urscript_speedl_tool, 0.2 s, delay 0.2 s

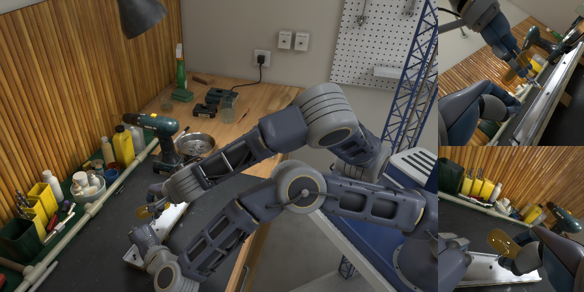R -183 685 647, -25 97 -6, -54 -9 83, 9, tips 12 25 103, 17 51 105, 4 44 105, -10 45 102. L -208 719 583, -40 74 53, 45 67 -59, 0, tips 12 -35 104, 18 -42 105, 3 -41 105, -11 -42 102. Camera 787, -1 59 81, 100 1 0

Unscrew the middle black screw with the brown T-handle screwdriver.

speedl(in_tool([-0.006, -0.005, 0.002, 0.19, -0.04, -0.01]), a=5) # right
rq_move(255) # right
set_thumb([-0.002, -0.010, 0.005]) # right
set_index([0.004, 0.008, 0.001]) # right
set_middle([0.000, 0.007, 0.005]) # right
set_ring([0.000, 0.000, 0.000]) # right
speedl(in_tool([0.000, 0.000, 0.000, 0.00, 0.00, 0.00]), a=5) # left
rq_move(255) # left
set_thumb([0.000, 0.000, 0.000]) # left
set_index([0.000, 0.000, 0.000]) # left
set_middle([0.000, 0.000, 0.000]) # left
set_ring([0.000, 0.000, 0.000]) # left
